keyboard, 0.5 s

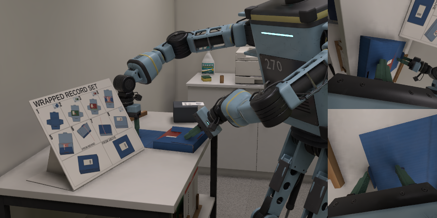R -157 550 1797, 4 100 0, 93 -4 -36, 70. L 84 519 1638, -73 62 27, -58 -78 23, 0. Base. Camera 564, 0 24 97, 100 1 0

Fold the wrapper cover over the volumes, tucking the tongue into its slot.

R> d7 s3
